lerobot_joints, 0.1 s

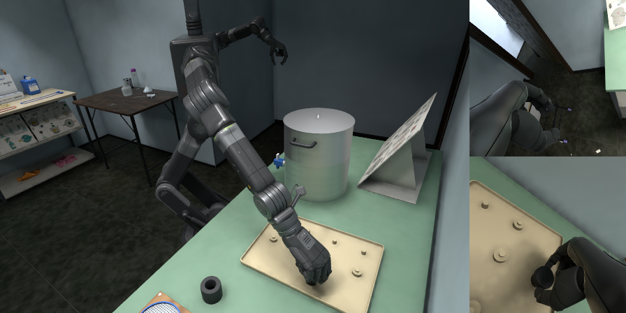R joints 56 82 -112 49 145 -12 -19, 293 -790 33, 0 0 -100, 73 -68 0, 21, tips 15 21 125, 15 71 125, 7 44 74, -10 40 66, -21 39 60. L joints 68 83 -51 130 72 -79 46, 383 330 340, 0 0 -100, -100 0 0, 26, tips 15 -26 124, 24 -67 125, 6 -67 125, -10 -41 66, -21 -39 60. Torso joints 363. Base. Camera 143 -1261 641, -3 88 -48, 100 -2 -8
{"right_j1.pos": 56.4, "right_j2.pos": 81.7, "right_j3.pos": -111.6, "right_j4.pos": 48.6, "right_j5.pos": 145.1, "right_j6.pos": -11.6, "right_j7.pos": -18.9, "right_grip.pos": 22, "right_thumb_x.pos": 15.2, "right_thumb_y.pos": 21.4, "right_thumb_z.pos": 124.6, "right_index_x.pos": 15.0, "right_index_y.pos": 71.3, "right_index_z.pos": 125.5, "right_middle_x.pos": 6.6, "right_middle_y.pos": 43.7, "right_middle_z.pos": 73.8, "right_ring_x.pos": -9.9, "right_ring_y.pos": 40.2, "right_ring_z.pos": 66.2, "right_little_x.pos": -21.4, "right_little_y.pos": 38.9, "right_little_z.pos": 59.6, "left_j1.pos": 67.9, "left_j2.pos": 83.1, "left_j3.pos": -50.6, "left_j4.pos": 130.0, "left_j5.pos": 72.5, "left_j6.pos": -78.9, "left_j7.pos": 46.5, "left_grip.pos": 27, "left_thumb_x.pos": 14.6, "left_thumb_y.pos": -26.3, "left_thumb_z.pos": 124.4, "left_index_x.pos": 23.7, "left_index_y.pos": -67.2, "left_index_z.pos": 125.2, "left_middle_x.pos": 6.5, "left_middle_y.pos": -67.2, "left_middle_z.pos": 125.3, "left_ring_x.pos": -9.6, "left_ring_y.pos": -40.7, "left_ring_z.pos": 65.8, "left_little_x.pos": -20.9, "left_little_y.pos": -38.9, "left_little_z.pos": 59.8, "t1.pos": 362.6, "forward.pos": 0.0, "left.pos": 0.0, "turn_left.pos": 0.0}

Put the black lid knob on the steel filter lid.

{"right_j1.pos": 56.5, "right_j2.pos": 81.7, "right_j3.pos": -111.6, "right_j4.pos": 48.6, "right_j5.pos": 145.1, "right_j6.pos": -11.5, "right_j7.pos": -18.9, "right_grip.pos": 5, "right_thumb_x.pos": 15.2, "right_thumb_y.pos": 27.5, "right_thumb_z.pos": 123.0, "right_index_x.pos": 15.5, "right_index_y.pos": 65.0, "right_index_z.pos": 124.0, "right_middle_x.pos": 6.5, "right_middle_y.pos": 43.7, "right_middle_z.pos": 73.7, "right_ring_x.pos": -9.9, "right_ring_y.pos": 40.2, "right_ring_z.pos": 64.2, "right_little_x.pos": -21.3, "right_little_y.pos": 39.4, "right_little_z.pos": 58.6, "left_j1.pos": 67.9, "left_j2.pos": 83.1, "left_j3.pos": -50.6, "left_j4.pos": 130.0, "left_j5.pos": 72.5, "left_j6.pos": -78.9, "left_j7.pos": 46.5, "left_grip.pos": 27, "left_thumb_x.pos": 14.7, "left_thumb_y.pos": -26.1, "left_thumb_z.pos": 124.4, "left_index_x.pos": 24.1, "left_index_y.pos": -68.0, "left_index_z.pos": 124.9, "left_middle_x.pos": 6.5, "left_middle_y.pos": -67.3, "left_middle_z.pos": 125.3, "left_ring_x.pos": -9.7, "left_ring_y.pos": -40.8, "left_ring_z.pos": 65.8, "left_little_x.pos": -21.1, "left_little_y.pos": -39.3, "left_little_z.pos": 59.4, "t1.pos": 362.6, "forward.pos": 0.1, "left.pos": 0.1, "turn_left.pos": 0.0}
